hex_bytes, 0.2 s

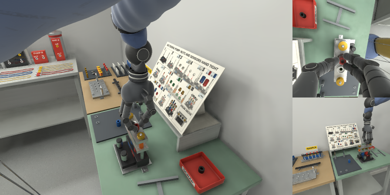R -40 406 477, -6 100 -2, -92 -6 -39, 9, tips 0 -16 176, 15 14 178, -15 16 178. Camera 1435, -1 53 85, 100 2 0

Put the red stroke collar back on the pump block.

8077F385A800800800FFF800800800800800800800800800
